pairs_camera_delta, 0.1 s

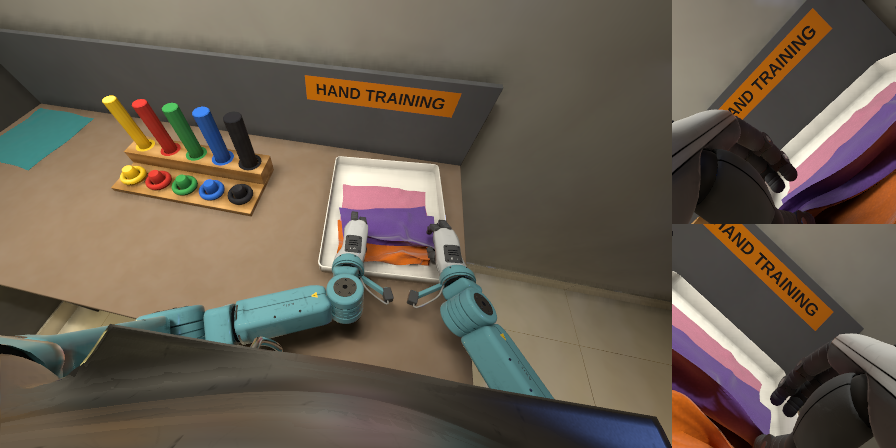R 239 43 645, 6 -4 100, 9 -99 -4, 29, tips 15 25 124, 21 69 126, 4 69 126. L 54 25 656, 6 -4 100, -9 99 4, 30, tips 15 -24 125, 21 -69 125, 4 -69 125. Base. Head 9 57. Camera 1412, 0 -54 -84

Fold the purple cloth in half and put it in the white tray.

R: position x=-1 y=+4 z=-12 grip=+1 thumb thumb_x=+0 thumb_y=+0 thumb_z=+1 index index_x=+0 index_y=+0 index_z=+0 middle middle_x=+0 middle_y=+0 middle_z=+0 | L: position x=-1 y=+4 z=-14 rotation rx=-0.1 ry=-0.1 rz=+0.1 grip=+1 thumb thumb_x=+0 thumb_y=+0 thumb_z=+0 index index_x=+0 index_y=+0 index_z=+0 middle middle_x=+0 middle_y=+0 middle_z=+0 | base forward=+0 left=+0 turn_left=+0.0 | head pan=-0.2 tilt=+0.0
